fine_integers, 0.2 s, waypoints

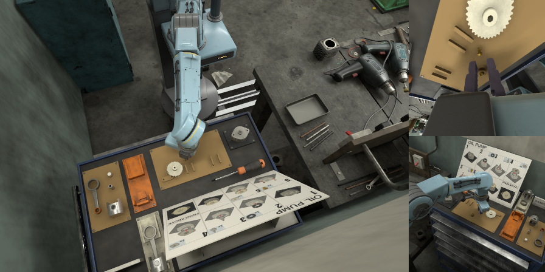R 695 -225 36, 2 -4 -100, -66 -75 1, 17. Base. Camera 988 -299 874, -37 17 -91, 35 94 3
69525,-22516,3629,29125,-11053,491,1680,0,0,0

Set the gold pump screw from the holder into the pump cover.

69605,-22514,3435,29109,-11075,515,1680,0,43,1
